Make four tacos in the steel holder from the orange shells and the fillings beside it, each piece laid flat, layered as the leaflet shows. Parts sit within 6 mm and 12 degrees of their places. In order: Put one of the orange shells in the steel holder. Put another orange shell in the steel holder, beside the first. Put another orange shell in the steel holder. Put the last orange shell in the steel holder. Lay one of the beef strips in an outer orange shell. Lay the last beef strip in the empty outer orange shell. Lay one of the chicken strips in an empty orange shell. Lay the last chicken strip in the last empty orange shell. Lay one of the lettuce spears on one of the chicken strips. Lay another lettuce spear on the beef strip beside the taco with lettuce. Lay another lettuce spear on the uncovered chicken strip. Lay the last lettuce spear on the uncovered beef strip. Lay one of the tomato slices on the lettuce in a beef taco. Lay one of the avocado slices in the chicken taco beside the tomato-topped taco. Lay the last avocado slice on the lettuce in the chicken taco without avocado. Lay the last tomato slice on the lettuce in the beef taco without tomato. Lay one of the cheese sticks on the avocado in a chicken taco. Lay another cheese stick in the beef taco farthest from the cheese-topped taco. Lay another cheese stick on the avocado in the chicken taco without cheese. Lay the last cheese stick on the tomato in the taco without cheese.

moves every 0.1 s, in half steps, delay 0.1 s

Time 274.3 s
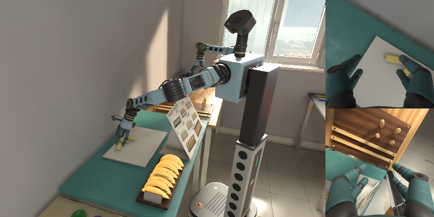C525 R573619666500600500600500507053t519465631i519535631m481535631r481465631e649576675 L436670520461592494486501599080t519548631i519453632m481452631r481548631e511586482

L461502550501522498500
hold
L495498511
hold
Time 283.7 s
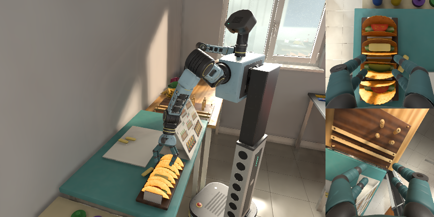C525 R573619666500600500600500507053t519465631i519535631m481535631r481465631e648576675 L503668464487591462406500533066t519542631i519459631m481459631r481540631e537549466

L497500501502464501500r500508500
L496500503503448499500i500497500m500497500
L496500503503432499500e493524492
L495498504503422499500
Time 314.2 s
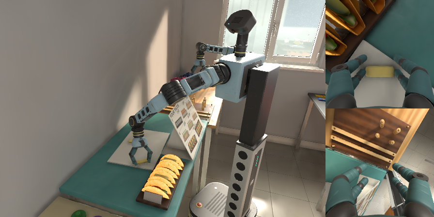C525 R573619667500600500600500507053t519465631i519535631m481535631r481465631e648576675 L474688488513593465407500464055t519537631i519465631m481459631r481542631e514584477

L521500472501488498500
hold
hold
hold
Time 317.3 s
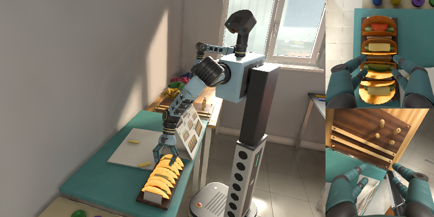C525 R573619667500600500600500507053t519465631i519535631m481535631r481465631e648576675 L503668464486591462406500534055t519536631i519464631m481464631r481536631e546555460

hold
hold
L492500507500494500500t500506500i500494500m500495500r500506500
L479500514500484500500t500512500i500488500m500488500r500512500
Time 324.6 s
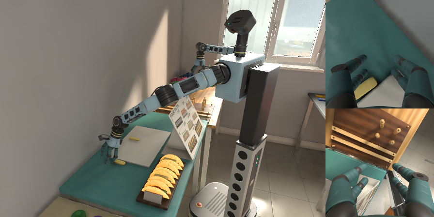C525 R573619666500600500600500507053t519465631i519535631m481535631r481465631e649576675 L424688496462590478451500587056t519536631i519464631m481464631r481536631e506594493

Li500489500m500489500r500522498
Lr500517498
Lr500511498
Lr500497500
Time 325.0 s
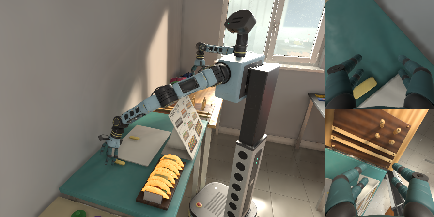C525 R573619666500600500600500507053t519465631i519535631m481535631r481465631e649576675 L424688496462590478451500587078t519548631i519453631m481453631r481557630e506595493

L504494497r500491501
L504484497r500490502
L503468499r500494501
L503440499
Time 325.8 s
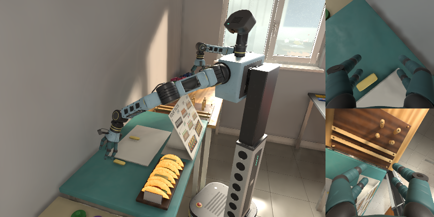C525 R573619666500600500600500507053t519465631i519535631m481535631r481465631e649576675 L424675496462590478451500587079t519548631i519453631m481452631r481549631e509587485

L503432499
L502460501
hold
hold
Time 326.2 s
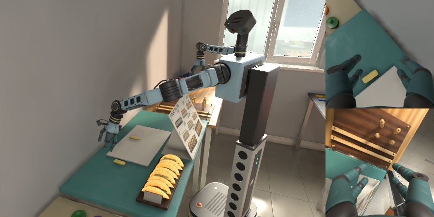C525 R573619666500600500600500507053t519465631i519535631m481535631r481465631e648576675 L424665496462590478451500587079t519548631i519453631m481452631r481549631e510584482

hold
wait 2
L505498498
L510500498501494498500
L518502496501484498500
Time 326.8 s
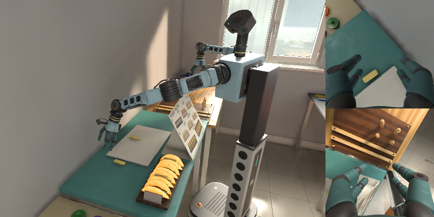C525 R573619666500600500600500507053t519465631i519535631m481535631r481465631e649576675 L424664496462590478451500587079t519548631i519453631m481452631r481549631e510584482

L532506490504464497500
L548510484505446496500
L562512480505430494500
L569518479505422494500
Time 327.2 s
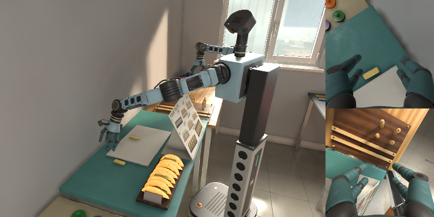C525 R573619666500600500600500507053t519465631i519535631m481535631r481465631e649576675 L429666494468591473435500576079t519548631i519453631m481452631r481549631e511584481

L564532481505428494500
L551550483505442496500
L534566490504464497500
L519574494
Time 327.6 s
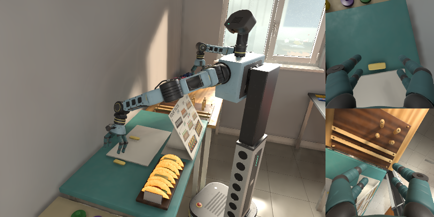C525 R573619666500600500600500507053t519465631i519535631m481535631r481465631e649576675 L438671491482592467412500548079t519548631i519452631m481452631r481549631e510585483

L510574498
L504566500
L504558500
L504550500
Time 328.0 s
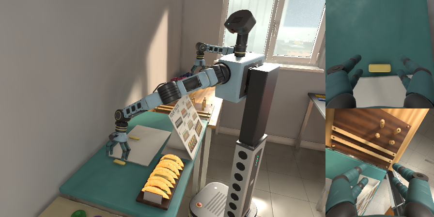C525 R573619666500600500600500507053t519465631i519535631m481535631r481465631e649576675 L439683491484593466410500543079t519548631i519452631m481452631r481549631e508590487

L503542499
L503534499
L502522501
hold
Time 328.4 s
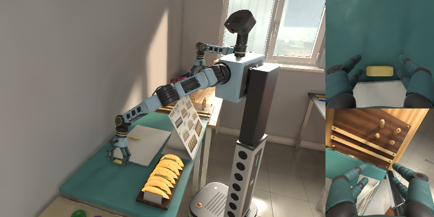C525 R573619666500600500600500507053t519465631i519535631m481535631r481465631e649576675 L439690491484593466410500543079t519548631i519452631m481452631r481549631e507593490

hold
hold
Lr500499500
hold
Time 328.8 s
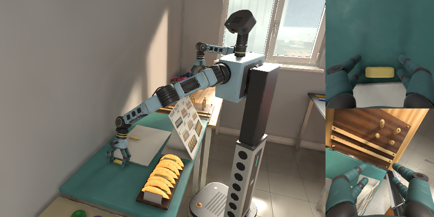C525 R573619666500600500600500507053t519465631i519535631m481535631r481465631e649576675 L439691491484593466410500543079t519548631i519452631m481452631r481549631e507594491

Lt500495500i500504500m500505500r500494500
L504498502
Lt500495500i500504500m500506500
Lt500496500i500504500m500506500r500494500
L503498499i500504500
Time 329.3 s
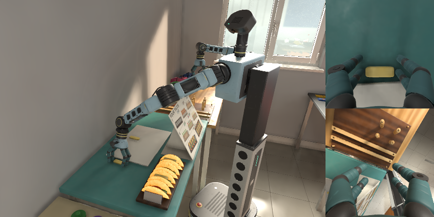C525 R573619666500600500600500507053t519465631i519535631m481535631r481465631e648576675 L439691491484593466410500543069t519542631i519457631m481456631r481544631e507594490

Lt500498500i500504500m500504501r500495501
Lt500498500i500504500m500504501r500495501
L503498499t500500499i500501500m500502500r500498500
Lt500501500
Lt500501500i500499500
Lr500498500
L503498499t500495500i500504500m500501500r500499500
L509498491500498500500t500497500m500504500r500496500
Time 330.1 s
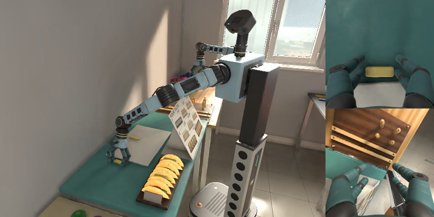C525 R573619666500600500600500507053t519465631i519535631m481535631r481465631e649576675 L439690491484593466410500543064t519541631i519460631m481458631r481542631e507594490

L517498484500496500500
L525498472500492500500t500499500i500503500m500506500r500494500
L531498466500492500500m500505500
L535498462500490500500
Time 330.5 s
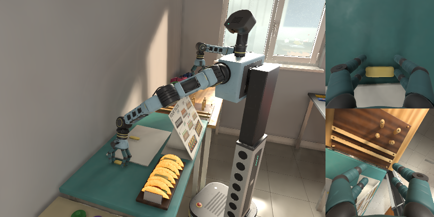C525 R573619666500600500600500507053t519465631i519535631m481535631r481465631e649576675 L442690488484593466409500541057t519537631i519464631m481460631r481541631e508592488

L535498462500490500500
L533498465500492500500r500495500
L529498470500492500500
L522498480
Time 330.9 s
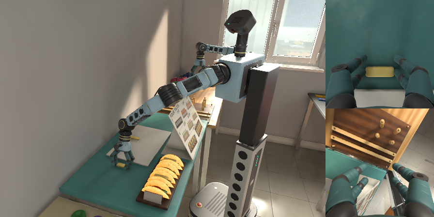C525 R573619666500600500600500507053t519465631i519535631m481535631r481465631e649576675 L446690483486593465407500537056t519537631i519465631m481460631r481541631e510590483

hold
L507498495
hold
hold
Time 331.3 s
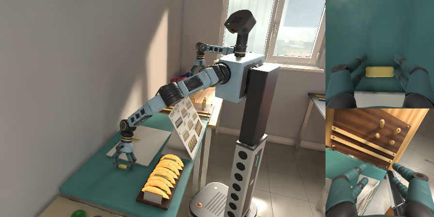C525 R573619666500600500600500507053t519465631i519535631m481535631r481465631e648576675 L448690481487593465406500535056t519537631i519465631m481460631r481541631e511589482

hold
Lt500502500i500497500m500502500r500498500
Lt500507500i500491500m500496500r500503500
Lt500510500i500488500m500493500r500507500
Lt500509500i500490500m500493500r500507500
Lt500505500r500505500
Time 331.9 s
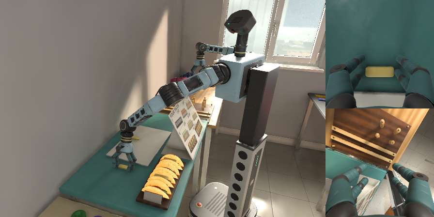C525 R573619666500600500600500507053t519465631i519535631m481535631r481465631e649576675 L448690481487593465406500535072t519545631i519456632m481455631r481545631e511589482

Lr500502500
Lm500499500
L503496499
L503484499
L503468499500502500500
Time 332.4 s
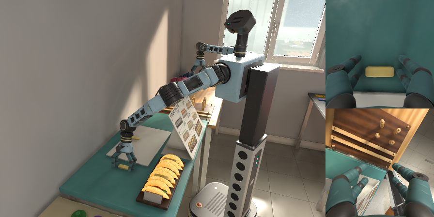C525 R573619666500600500600500507053t519465631i519535631m481535631r481465631e649576675 L448690480487593465406500535079t519548631i519453631m481452631r481548631e511589482

L504452502504516497500
L503444504506534496500
L504454505513554493500
L504470505514570489500
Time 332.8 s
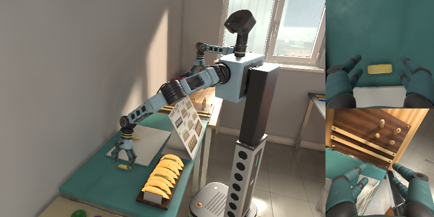C525 R573619666500600500600500507053t519465631i519535631m481535631r481465631e649576675 L448683481484594469412500548079t519548631i519453631m481452631r481548631e514583477

L504484506515580488500
L504492506516584486500
L504494506514586485500
L504494505513586484500
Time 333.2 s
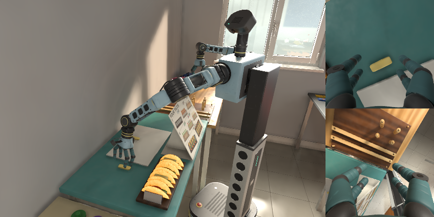C525 R573619666500600500600500507053t519465631i519535631m481535631r481465631e648576675 L449681482481597485441501580079t519548631i519453631m481452631r481548631e517580474

L504492505509586482500
L506492505507588481500
L506494505506588480500
L505494507504586479500
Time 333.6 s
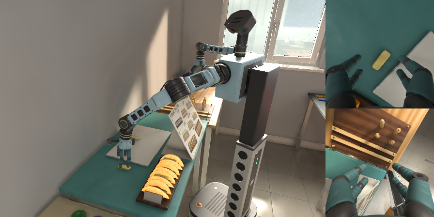C525 R573619666500600500600500507053t519465631i519535631m481535631r481465631e648576675 L449681483487599497483501599079t519548631i519453631m481452631r481548631e517580474

L506494505501582480500
L504494505498576481500
L505496503498562486500
L505496503498544490500
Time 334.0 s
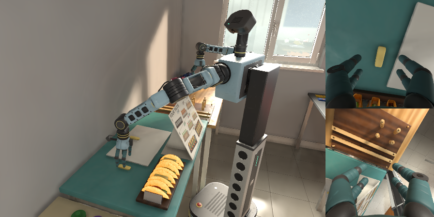C525 R573619666500600500600500507053t519465631i519535631m481535631r481465631e649576675 L450680484497600500525500597079t519548631i519453631m481452631r481548631e515582476

L504498500499526493500
L504498500
hold
hold
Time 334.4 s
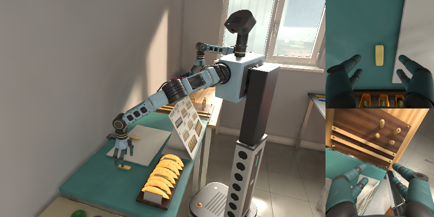C525 R573619666500600500600500507053t519465631i519535631m481535631r481465631e649576675 L450680484500600500536500593079t519548631i519453631m481452631r481548631e514583477

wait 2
Lt500503500i500497500m500497500r500503500
Lt500509501i500491501m500491501r500509501
Lt500514500i500485500m500486500r500514500
Lt500514500i500485500m500485500r500515500
Li500490499
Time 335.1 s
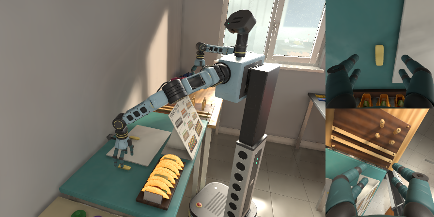C525 R573619666500600500600500507053t519465631i519535631m481535631r481465631e649576675 L450680484500600500536500593102t519560632i519442632m481441632r481559632e514583477

Li500495499
hold
hold
Lt500494500i500506500m500506500r500494500
Lt500488500i500512500m500512500r500488500
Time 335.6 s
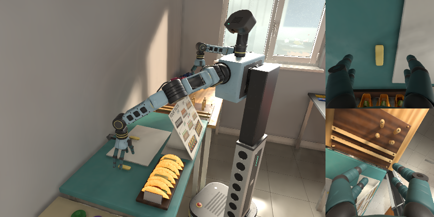C525 R573619666500600500600500507053t519465631i519535631m481535631r481465631e649576675 L450680484500600500536500593112t519564632i519436631m481435632r481565632e514583477

Li500512500
Lt500490499i500511499m500510499r500490499
Lt500490499i500511499m500510499r500490499
Lt500489496i500511495m500511498r500489498
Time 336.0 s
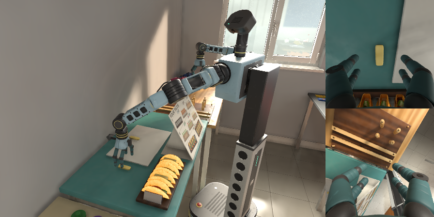C525 R573619666500600500600500507053t519465631i519535631m481535631r481465631e649576675 L450680484500600500536500593083t519550631i519450631m481449631r481551631e514583477

Lt500488488i500513488m500512491r500488491
Lt500483482i500517482m500515485r500485485
Lt500486485i500514485m500516483r500484483
Lt500490490i500511489m500512487r500488487
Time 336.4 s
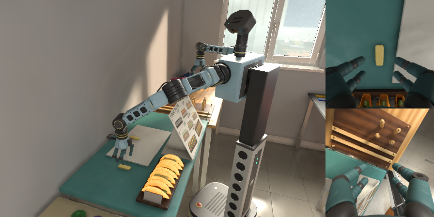C525 R573619666500600500600500507053t519465631i519535631m481535631r481465631e649576675 L450680484500600500536500593045t519530614i519469616m481467618r481533619e514583477

Lt500496496i500504495m500508491r500492491
Lt500498497i500502497m500503496r500497496
Lt500500499i500500499m500500499r500500499
Lt500496498i500506497m500505498r500495498
Lt500500501i500501499m500501499r500499499
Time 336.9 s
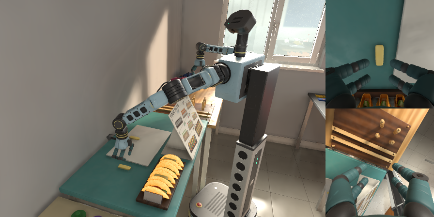C525 R573619666500600500600500507053t519465631i519535631m481535631r481465631e649576675 L450680484500600500536500593035t519525610i519474610m481474611r481526611e514583477

L502506501t500501500
L502518501
L503530499
L503536499
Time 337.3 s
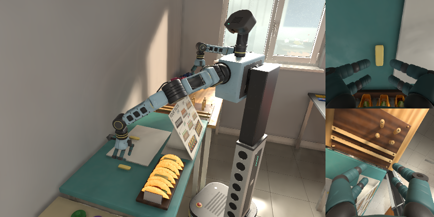C525 R573619666500600500600500507053t519465631i519535631m481535631r481465631e649576675 L450682484501600500536500593034t519525609i519475609m481475610r481525610e513585478

L501540498499500502500
L502540501
L501538498
L502532501
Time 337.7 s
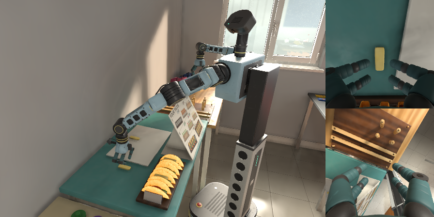C525 R573619666500600500600500507053t519465631i519535631m481535631r481465631e649576675 L450688484500600500536500593034t519525609i519475609m481475610r481525610e512588481

L503522499
hold
hold
hold
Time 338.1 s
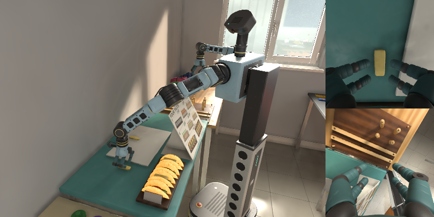C525 R573619666500600500600500507053t519465631i519535631m481535631r481465631e649576675 L450692484500600500535500593034t519525609i519475609m481475610r481525610e511590483

hold
L503500499
L503504499
L503508499
L503510499
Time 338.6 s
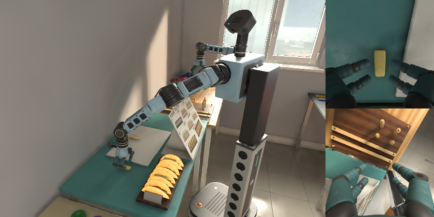C525 R573619666500600500600500507053t519465631i519535631m481535631r481465631e649576675 L450693484500600500535500594034t519525609i519475609m481475610r481525610e511591483

L503512499
L502512501
L502512501
L502512501
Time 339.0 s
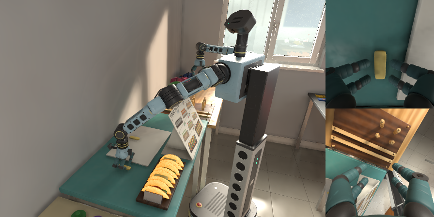C525 R573619666500600500600500507053t519465631i519535631m481535631r481465631e649576675 L450695484500600500535500593034t519525609i519475609m481475610r481525610e510593484

L504512502
L503512499
L503512499
L504514500
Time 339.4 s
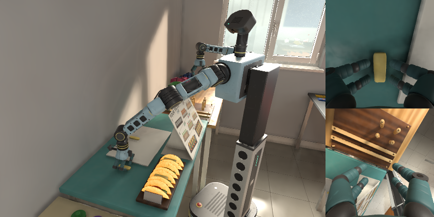C525 R573619666500600500600500507053t519465631i519535631m481535631r481465631e649576675 L450697484500600500536500593034t519525609i519475609m481475610r481525610e510594485

L504512502
L502512501
L503498499
Lt500501501i500499501
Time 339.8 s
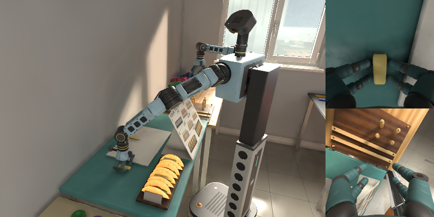C525 R574619667500600500600500507053t519465631i519535631m481535631r481465631e648576675 L450698484500600500535500594033t519525609i519475609m481475609r481525609e510596486

Lm500499501r500501501
hold
Lr500501501
hold
Lt500496500i500504500m500504500r500496500
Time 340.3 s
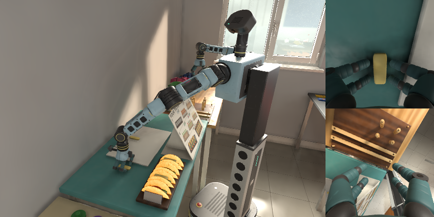C525 R573619666500600500600500507053t519465631i519535631m481535631r481465631e648576675 L450697484500600500536500593035t519525610i519475610m481475610r481525610e510595486

hold
Lt500496499i500504499m500504499r500496499
Lt500494499i500506499m500506499r500494499
hold
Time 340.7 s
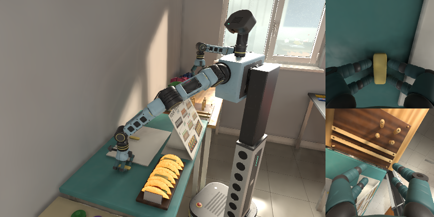C525 R573619666500600500600500507053t519465631i519535631m481535631r481465631e648576675 L450698484500600500536500593025t519520609i519479609m481479609r481521609e510595486

Lt500495500i500505500m500505500r500495500
Lt500500499i500501500m500501500r500499500
Lt500499499i500503498m500503498r500497498
Lt500498498i500504497m500504497r500496497
hold
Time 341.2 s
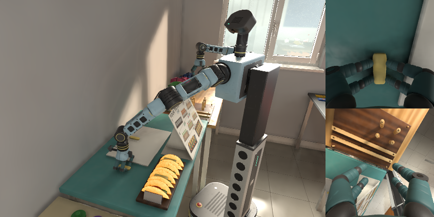C525 R573619666500600500600500507053t519465631i519535631m481535631r481465631e649576675 L450698484500600500536500593020t519518609i519482609m481482609r481518609e510595486

hold
Lr500497498
L502500501
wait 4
L504502502
hold
hold
hold
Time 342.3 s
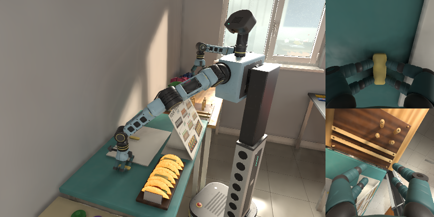C525 R573619666500600500600500507053t519465631i519535631m481535631r481465631e648576675 L450698484500600500535500594020t519518608i519482608m481482608r481518608e510595486

hold
L503492499
L503484499
L503476499
L503470499500498500500
L504468500t500498500i500503499m500502499r500497499
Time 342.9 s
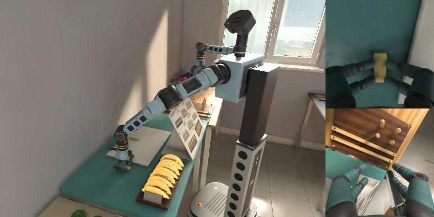C525 R573619666500600500600500507053t519465631i519535631m481535631r481465631e649576675 L450695484500600500535500594016t519516607i519484607m481485607r481516607e510593484

L503470499m500502500
L502478501t500497501i500503502m500503502r500497502
L502488501t500496501i500503502r500497502
Lt500496501i500503502m500503502r500497502
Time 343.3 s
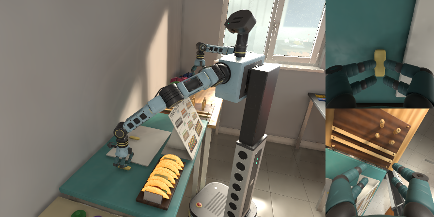C525 R573619666500600500600500507053t519465631i519535631m481535631r481465631e649576675 L450692484500600500535500594009t519513608i519487608m481487608r481513608e511590483

Lt500496501i500504501m500504501r500496501
Lt500496500i500505500m500505500r500495500
Lt500495500i500505500m500505500r500495500
Lt500512500i500488500m500488500r500512500
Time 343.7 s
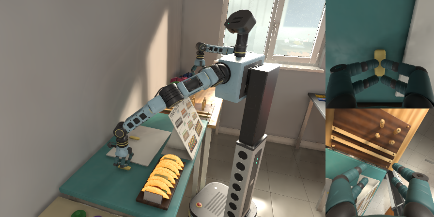C525 R573619666500600500600500507053t519465631i519535631m481535631r481465631e649576675 L450692484500600500535500594000t519508609i519492609m481492609r481508609e511590483

Lt500516500i500484500m500484500r500516500
Lt500514500
hold
hold
